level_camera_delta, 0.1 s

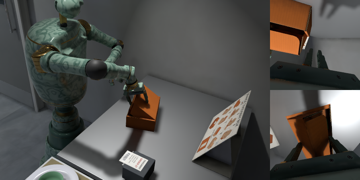R 72 854 1209, 34 94 6, -93 32 18, 90. L 52 837 1419, 94 30 -19, 19 1 98, 16. Base. Camera 980, 3 54 84, 100 -6 0

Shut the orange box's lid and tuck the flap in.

R498504501500500496499 L500500499 B500500500
